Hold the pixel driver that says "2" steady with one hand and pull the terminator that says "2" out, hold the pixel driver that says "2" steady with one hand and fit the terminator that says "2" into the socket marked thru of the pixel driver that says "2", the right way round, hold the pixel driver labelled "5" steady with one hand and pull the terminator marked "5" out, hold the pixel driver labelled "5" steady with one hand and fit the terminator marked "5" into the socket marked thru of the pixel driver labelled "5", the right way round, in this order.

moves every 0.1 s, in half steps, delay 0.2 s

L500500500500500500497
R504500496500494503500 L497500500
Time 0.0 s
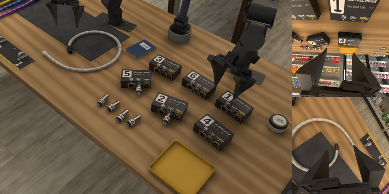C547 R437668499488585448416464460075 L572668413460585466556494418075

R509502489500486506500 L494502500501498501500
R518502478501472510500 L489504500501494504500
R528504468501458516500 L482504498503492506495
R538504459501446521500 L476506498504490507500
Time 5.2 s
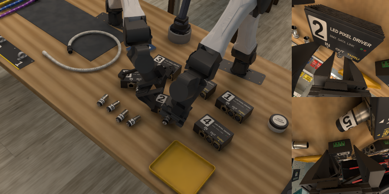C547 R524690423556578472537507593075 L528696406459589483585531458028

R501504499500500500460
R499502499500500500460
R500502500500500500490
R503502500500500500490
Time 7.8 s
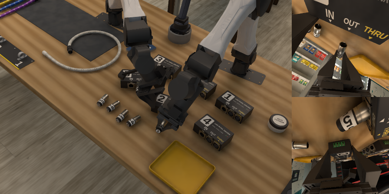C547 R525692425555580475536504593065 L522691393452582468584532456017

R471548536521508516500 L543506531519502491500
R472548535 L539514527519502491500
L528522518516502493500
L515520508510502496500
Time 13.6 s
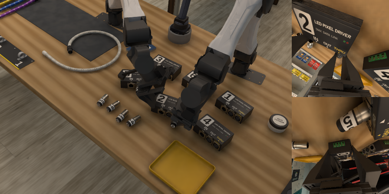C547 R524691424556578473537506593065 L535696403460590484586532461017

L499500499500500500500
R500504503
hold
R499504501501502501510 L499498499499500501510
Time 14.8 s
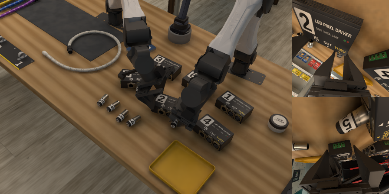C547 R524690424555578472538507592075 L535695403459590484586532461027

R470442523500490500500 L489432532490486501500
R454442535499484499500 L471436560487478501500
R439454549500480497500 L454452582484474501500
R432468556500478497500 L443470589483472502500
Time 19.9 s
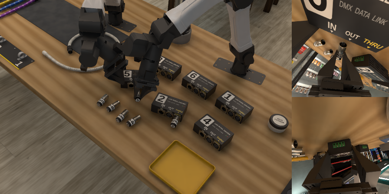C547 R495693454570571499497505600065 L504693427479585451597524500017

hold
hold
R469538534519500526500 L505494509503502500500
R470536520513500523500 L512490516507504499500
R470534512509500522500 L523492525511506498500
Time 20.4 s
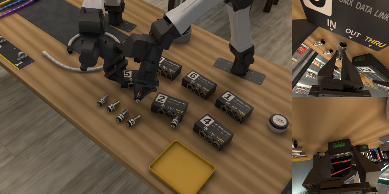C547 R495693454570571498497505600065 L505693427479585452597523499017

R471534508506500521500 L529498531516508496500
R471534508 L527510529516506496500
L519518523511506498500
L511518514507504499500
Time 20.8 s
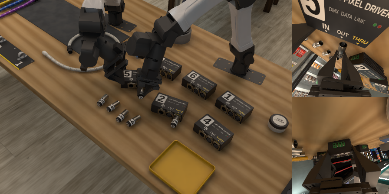C547 R494693453570571497498507600065 L508692431479588459597522497017

L504512504506502500500
L501506501
hold
hold
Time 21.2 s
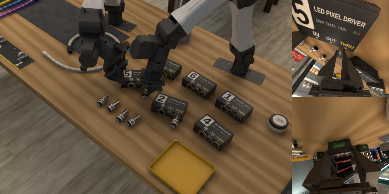C547 R494693453570571497498506600065 L511695434479591465598521496017

L497500500
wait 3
L501500501
L503500503500500500500
L504500504
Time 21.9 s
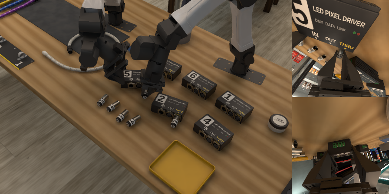C547 R494693453570571497498506600065 L511695434479591465598521496017

L504500504
L505500506
L505500506
L502500511503500500500
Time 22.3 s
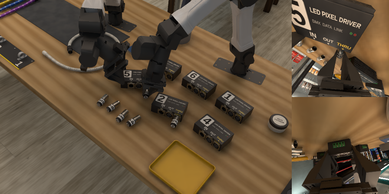C547 R494693453570571497498506600065 L512695435479591465598521496017

L501502516507502499500
L500500514
hold
hold
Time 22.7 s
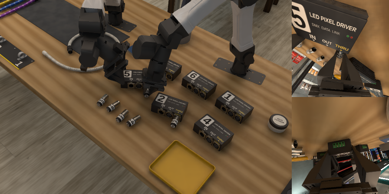C547 R494693453570571497497506600065 L512696436479592467598521496017

R471532489498502521500 L506504533511504498500
R468530469488502522500 L511508558523508495500
R465526448480504522500 L517510583533512494500
R461520429471504522500 L522510603541514491500
R462516415464506523500 L526510615548516490500
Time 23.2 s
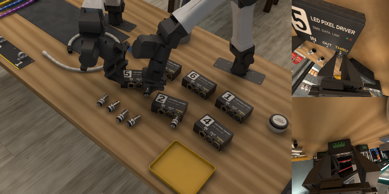C547 R494692453570571497498507600065 L512696438479592468598520496017

R463512405458506523500 L530510623556518489500
R461510400457506521500 L532510624
R462510398 L531510627558518489500
hold
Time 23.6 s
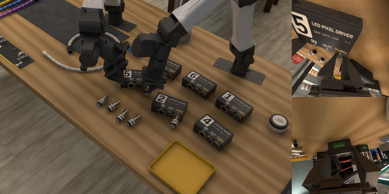C547 R494692452569572495498508600065 L513696441480593469598520495017

R465510401 L532510621556516489500
R467516421465504522500 L524508598547514492500
R471522442475504520500 L516508573536510494500
R471528464487502521500 L510506546526506498500
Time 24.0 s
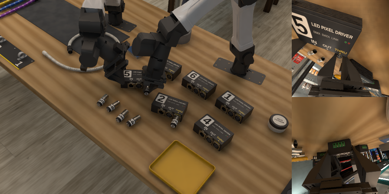C547 R493692452569572496498508600065 L513696441480592467598520495017

R474532484497502520500 L505504520514502500500
R480528502504502516500 L500500494503498500500
R485522514508500512500 L497496476496496501500
R491512508505500506500 L498498483
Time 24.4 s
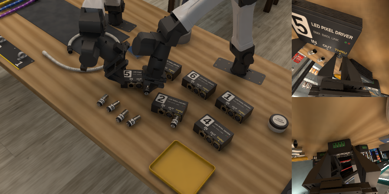C547 R494692453569572497497507600065 L512696439479592465598521496017

R497502500500500500500 L497500497500500503500
R499500496 L497500500
R499502499500500500500
hold
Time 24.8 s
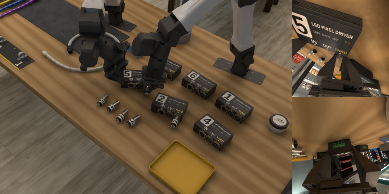C547 R494692453570571497498507600065 L513695438480592465598520496017

hold
R501504501500500500510 L497500497500500500510
hold
R500502500
hold
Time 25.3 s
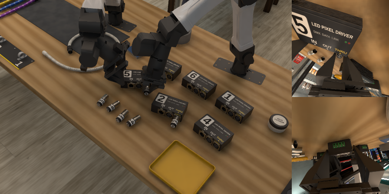C547 R494692453570571497498507600075 L512696438480592465598520496027

R499498499 L500498500
R497490500 L500490500
R494480500 L504480499499500501500
R487462501500504500500 L507460502497498503500
R479446504500510500500 L511444503496498507500
R470434506500520503500 L514434506488494514500
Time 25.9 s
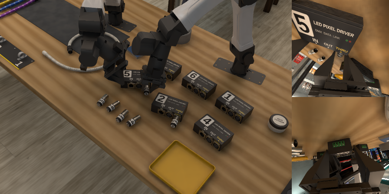C547 R494691453570571496498507600075 L513694438479591465598521496027

R463432510500530503500 L517430512482492522540
R456436514500536500500 L523434519478492526540
R450442520500538500500 L529440525478492526532
R453452520500534500500 L529452528479492525500
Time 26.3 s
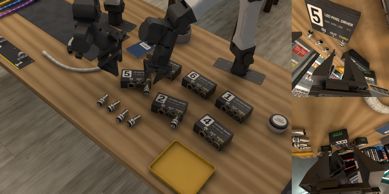C547 R489679454569572488510507599075 L515682439473587458596529497043

R457460518501530501500 L526462528482492522500
R466472513501522501500 L522474523487494515500
R474480511500516500500 L518482516491496511500
L511490509
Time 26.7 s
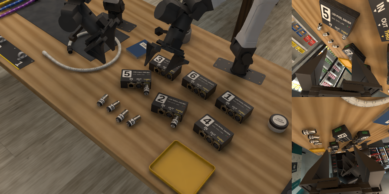C547 R479669458564572473533507594075 L520672445461574445589545497075

L506496503497498503500
hold
hold
hold
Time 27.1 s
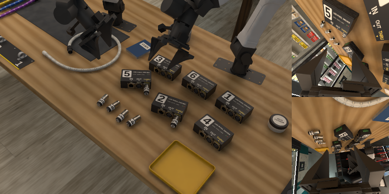C547 R477668459562572469538507592075 L522671446459571443588548497075

hold
hold
hold
hold
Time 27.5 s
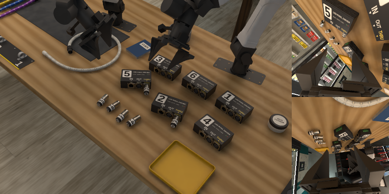C547 R477668459562572469538507592075 L522671446460571442588547497075

hold
hold
hold
hold
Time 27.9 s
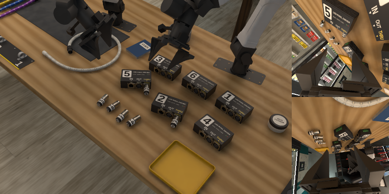C547 R477668459562572469538507592075 L522671446460571442588547497075

done
